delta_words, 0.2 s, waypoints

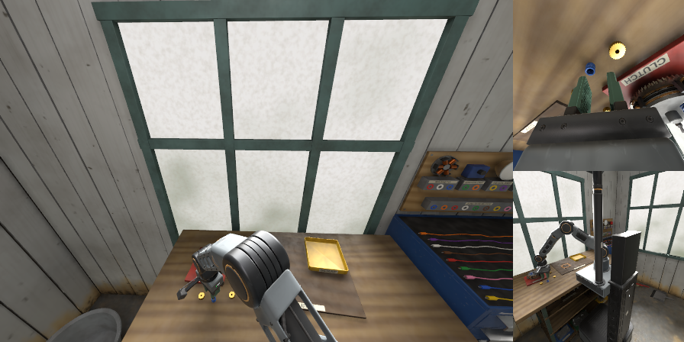R -174 719 386, 0 100 1, -78 -1 63, 28. Base. Camera 771, 0 46 89, 100 0 0

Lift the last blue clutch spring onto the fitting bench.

R left 20 up 30 away 36 cw 8 B500500500
